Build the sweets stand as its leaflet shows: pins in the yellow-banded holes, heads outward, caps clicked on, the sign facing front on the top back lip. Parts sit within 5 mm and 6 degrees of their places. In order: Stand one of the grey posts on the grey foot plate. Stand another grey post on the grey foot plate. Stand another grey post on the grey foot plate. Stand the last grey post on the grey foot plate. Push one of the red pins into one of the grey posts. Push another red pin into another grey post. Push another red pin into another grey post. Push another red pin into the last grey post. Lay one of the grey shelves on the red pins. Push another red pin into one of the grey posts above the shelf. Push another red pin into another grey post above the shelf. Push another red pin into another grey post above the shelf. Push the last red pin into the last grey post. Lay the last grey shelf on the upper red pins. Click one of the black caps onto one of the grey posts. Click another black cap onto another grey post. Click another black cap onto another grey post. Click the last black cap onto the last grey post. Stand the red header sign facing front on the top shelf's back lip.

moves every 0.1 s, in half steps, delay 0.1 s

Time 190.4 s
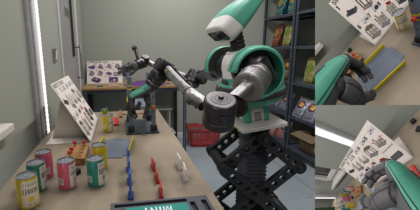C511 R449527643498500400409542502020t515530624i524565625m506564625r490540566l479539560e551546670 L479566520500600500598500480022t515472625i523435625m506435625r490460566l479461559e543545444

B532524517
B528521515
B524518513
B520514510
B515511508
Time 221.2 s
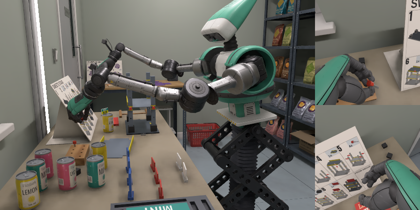C511 R418540641495571429421541546022t515528625i523566625m507565625r490540566l479539560e517531675 L425566514501581558596484521005t515464624i525443626m506445625r490458557l478459552e531541490

R488484484543514491500 L501480494553490494500e507506495
R497484485543514491500 L503482493551490496500e506512498
R504484485544514493500 L502482496551490496500e506518501
R508486487544512493500 L502480496554490496500e508520501
R509488489543512491500 L503482498554490496500
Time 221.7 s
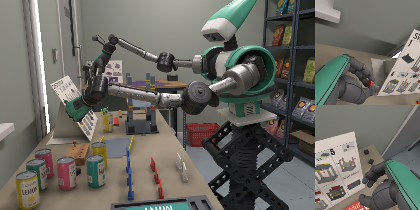C511 R415537639494592462431523568022t515528625i523566625m507565625r490540566l479539560e511520662 L425559514497546589593469520004t515464624i525443626m506445625r490458557l478459552e532544490

R508486487540512491500 L502482499549490497500
R508488487534510493500 L502484499544490496500
R506492491528508495500 L502488499537492496500
R505494497519506496500 L503490500526494499500
R503496498510502497500 L501494502514498500500
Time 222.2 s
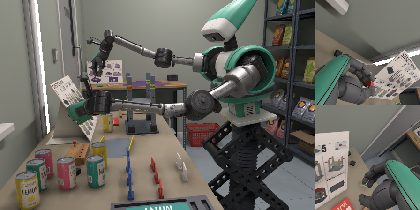C511 R417534637499600495439503579022t515528625i523566625m507565625r490540566l479539560e508514650 L425553514489506599590459513004t515464624i525443626m506445625r490458557l478459552e535550490

hold
hold
Lt503492498i498508498
hold
B501506503
